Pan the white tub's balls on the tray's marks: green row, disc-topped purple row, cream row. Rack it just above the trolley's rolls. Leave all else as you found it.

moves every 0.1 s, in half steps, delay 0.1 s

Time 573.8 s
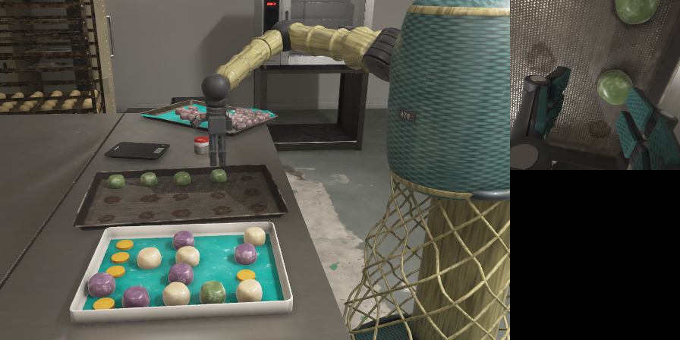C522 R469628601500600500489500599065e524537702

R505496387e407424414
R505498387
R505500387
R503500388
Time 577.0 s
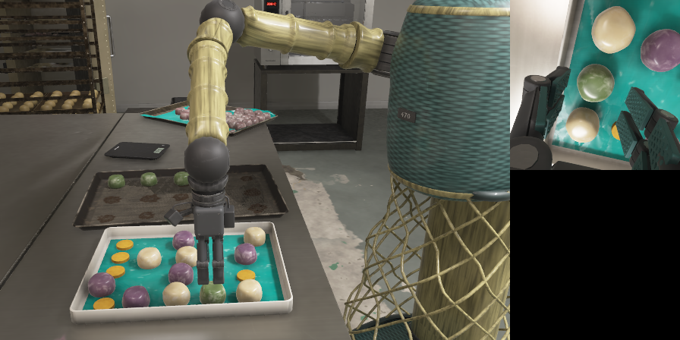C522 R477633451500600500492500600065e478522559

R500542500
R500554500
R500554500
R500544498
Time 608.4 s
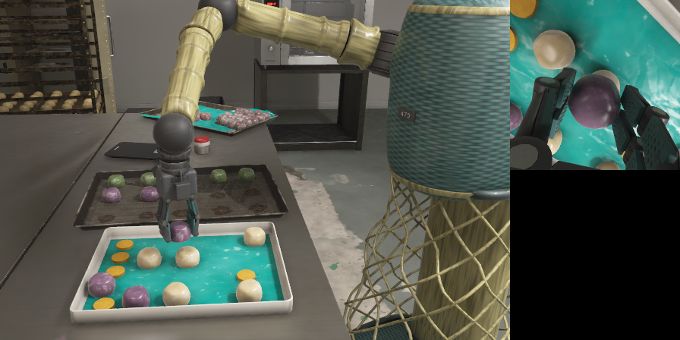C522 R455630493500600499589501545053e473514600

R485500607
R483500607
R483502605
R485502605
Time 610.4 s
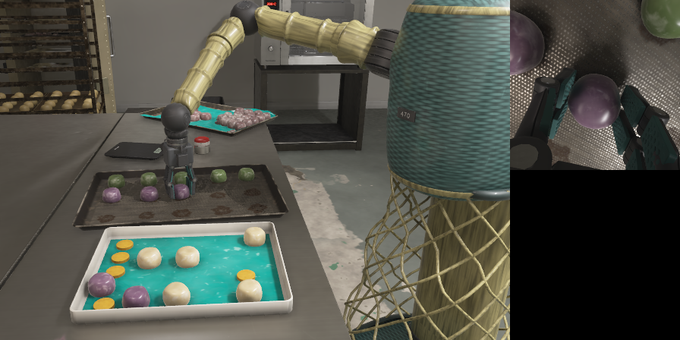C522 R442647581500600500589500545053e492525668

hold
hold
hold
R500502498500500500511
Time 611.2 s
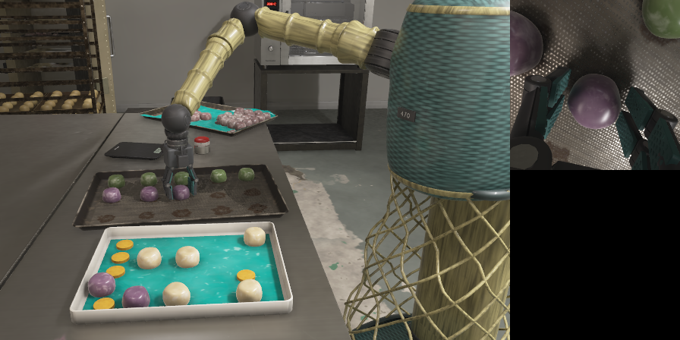C522 R442648580500600500589500545064e492525668

R500488498
R499472496
R498446492
R496424484
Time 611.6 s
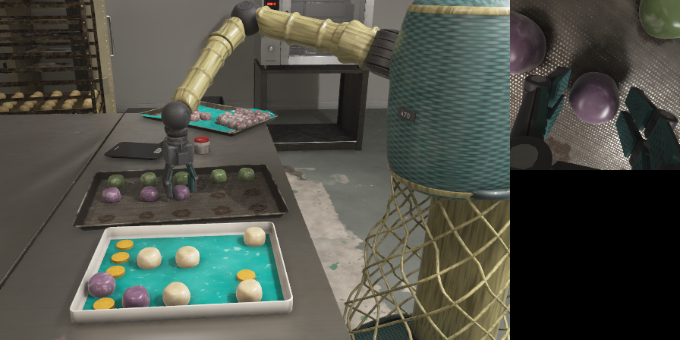C522 R442643580500600500589500545064e494523670

R491424457500496500500
R484442426502492500500
R478468402502490500500
R477488392500492500500
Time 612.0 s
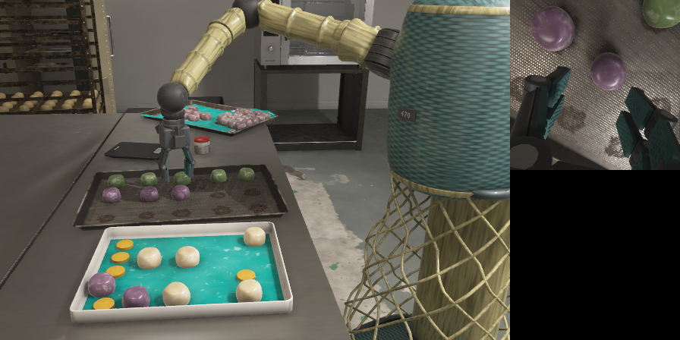C522 R440629572500600500588500548064e492518665

R478496394500490500500
R479498398500488500500
R482500412500478500500
R486500427500468500500
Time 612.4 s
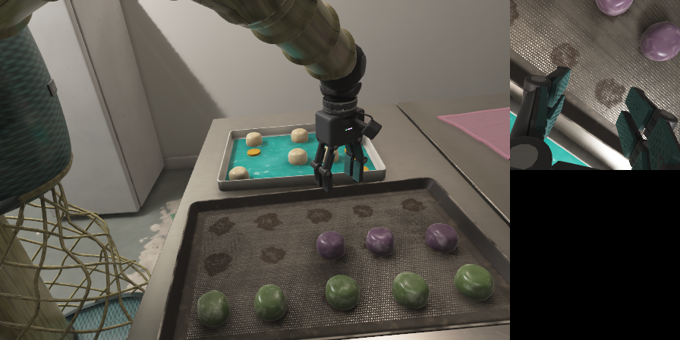C528 R537592411500600499411499455064e480479324

R522500562502464499500
R523500566502462499500
R526502574500462500500
R529502581500462500500
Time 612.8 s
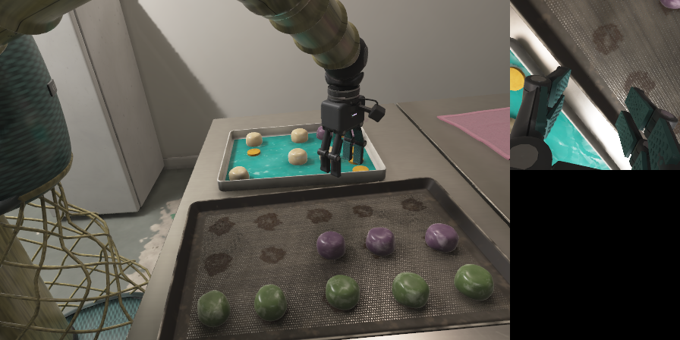C528 R541592425499600500427499432064e486481337

R530502583499464498500
R527502582501464497500
R527502582502462499500
R526502580500462500500
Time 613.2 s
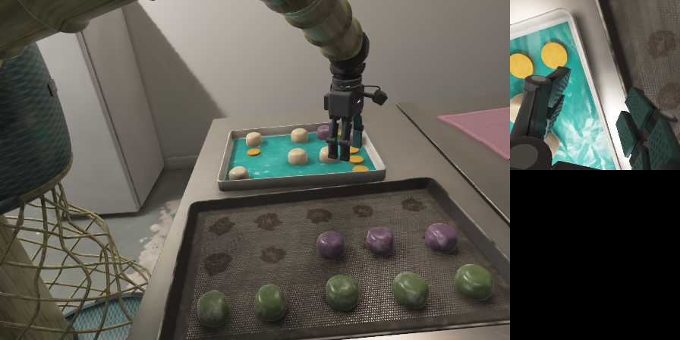C528 R546592441500600500445500416064e490483348

R527502575500464500500
R525504570500464500500
R522504564501464497500
R522504564501464497500
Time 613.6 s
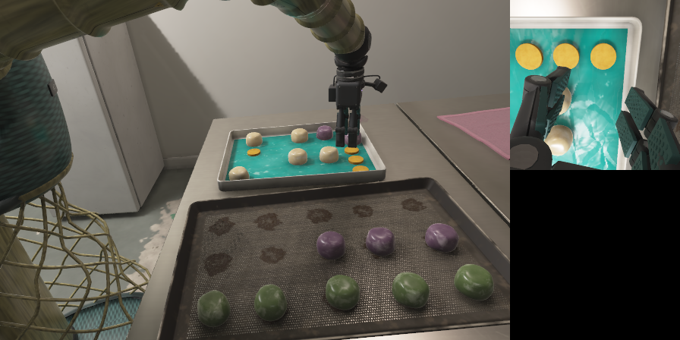C528 R552592458499600500474499403064e494488366

R527504575500474500500
R531506591500484500500
R535506602499490498500
R534508605499494498500
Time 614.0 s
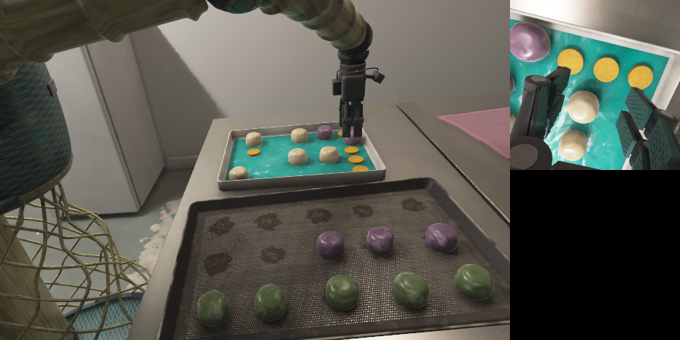C528 R558593475499600500492500400064e496494385

R532510599501494497500
R530516585501494497500
R521520556
R511526528
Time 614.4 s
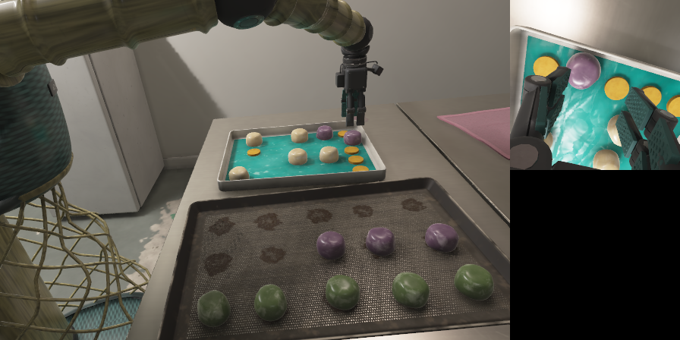C528 R564595495499600500497500400064e495502405

R505518507
R503508501500500500500
hold
hold
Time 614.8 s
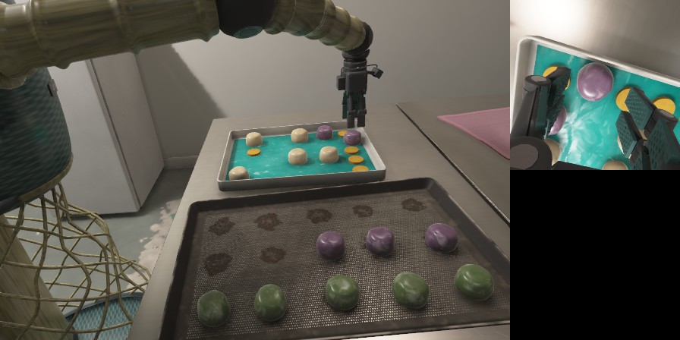C528 R565597497500600500497500400064e495504406

R503510501
R503520501
R503538501
R503552501
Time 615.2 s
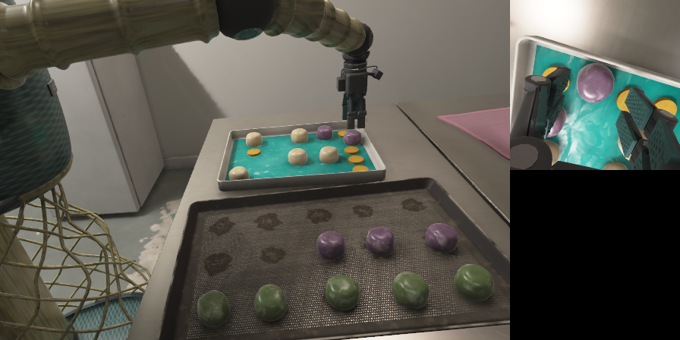C528 R565600497500600500497500400064e495507407

R501552502
R501540502
R501528502
R501520502
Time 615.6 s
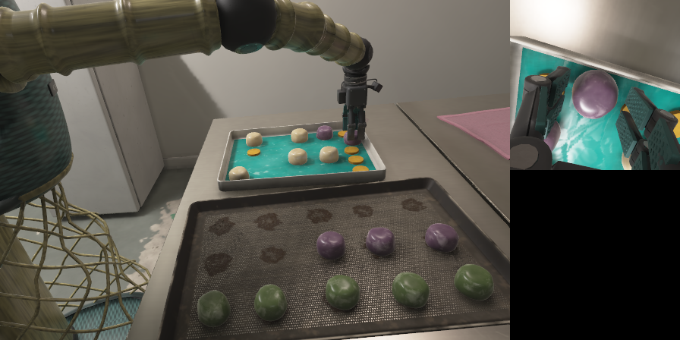C528 R565609496500600500496500400064e495512408

R501510504
hold
R501502502
R501502502500500500484
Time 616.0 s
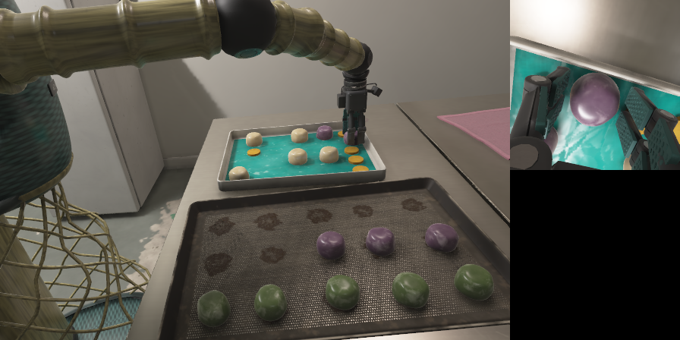C528 R565611497500600500496500400064e495513409

hold
hold
hold
hold
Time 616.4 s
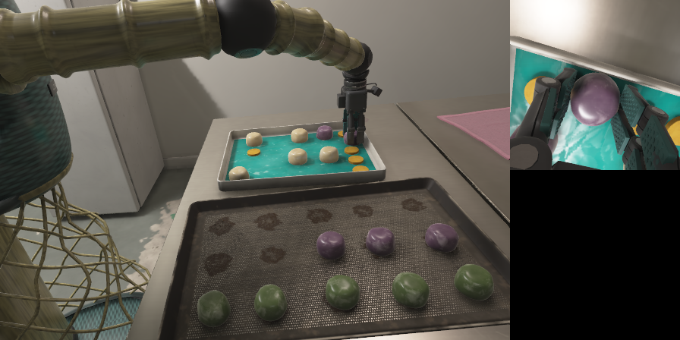C528 R565611496500600500496500400051e495513409

hold
R501490502
R501474502
R499446498
R493430488
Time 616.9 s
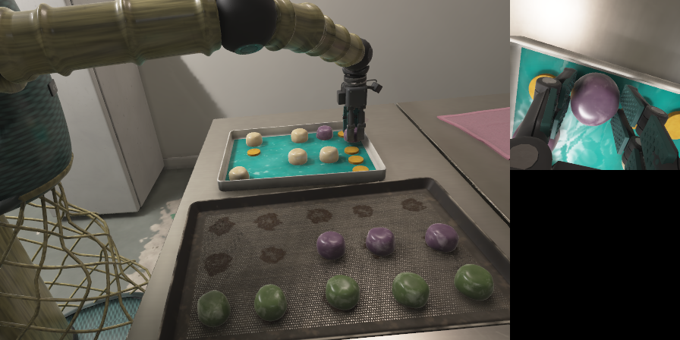C528 R565605496500600500496500400051e495509407

R476436460
R461458431
R452478413e504442392
R448492409e499454391
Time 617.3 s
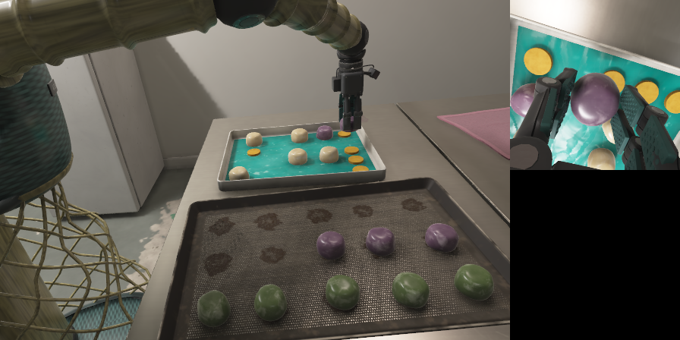C528 R558594483501600500496500400051e496496388

R445498407e495464391
R445500407
R445500407
R445502407
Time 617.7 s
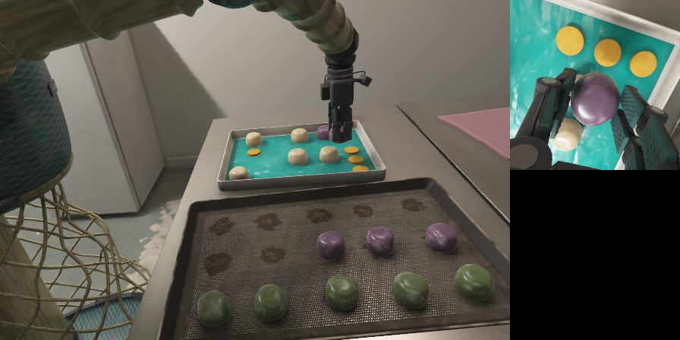C528 R546593463501600500497500400051e494488365

R445502407
R445502407
R445502407
R445502407
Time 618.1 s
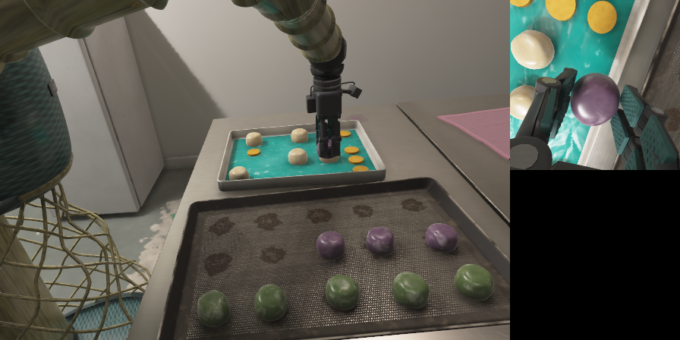C528 R535593445501600500497500400051e491485349

R447502407
R447502407
R445504407
R445504407
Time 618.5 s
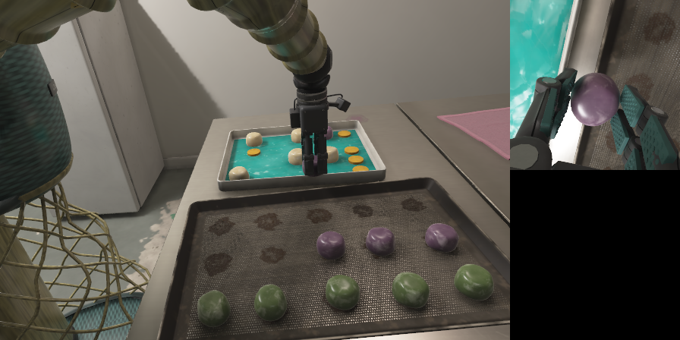C528 R522593422501600500497501400051e480483323

R445504407
R445504407
R447506407
R447506407
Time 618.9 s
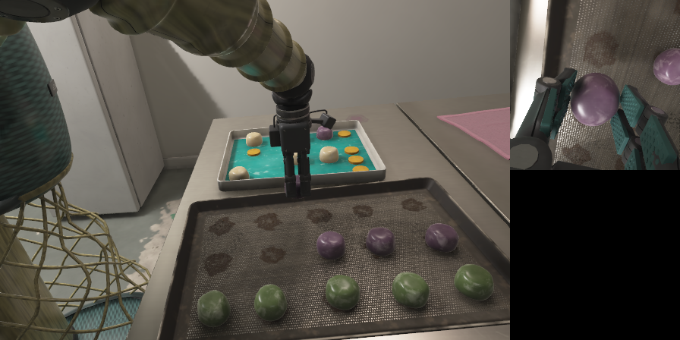C528 R510594402501600500497500400051e467485302

R445508407
R447514411e417542407
R457538427
R471562447
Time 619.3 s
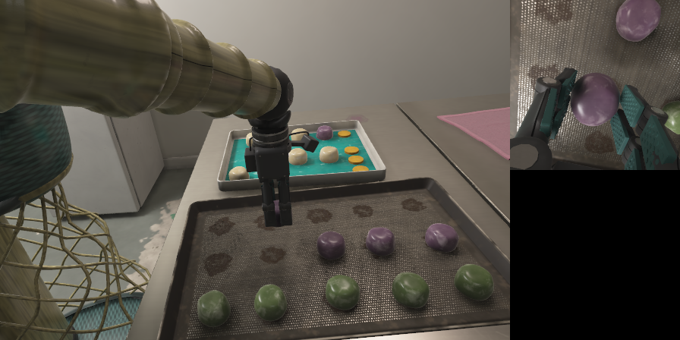C528 R499597383501600501497501400051e451493284

R486568473
R495558493
R500540500
R501524502
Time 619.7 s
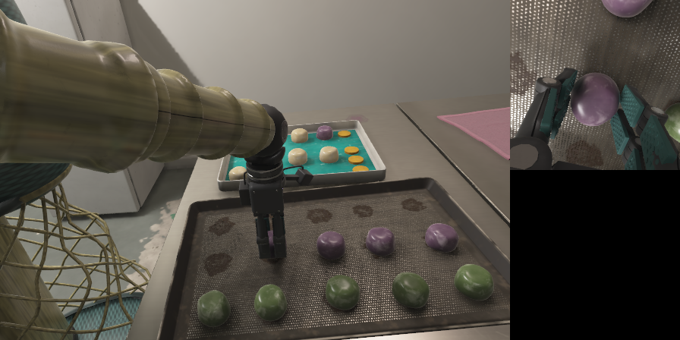C528 R498610380500600500497500400051e452496284

hold
hold
hold
hold
R501502502500500500511
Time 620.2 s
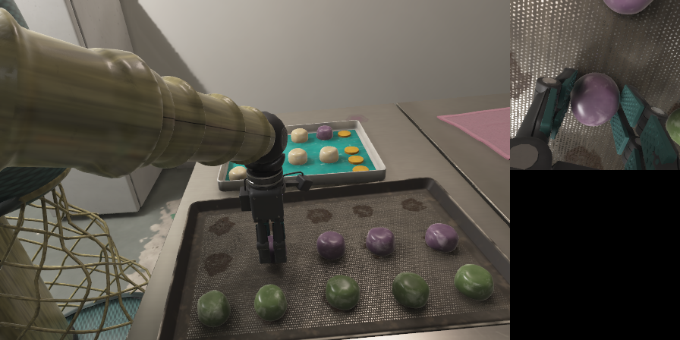C528 R497611379500600500496500400051e452496284

hold
hold
hold
R501498502
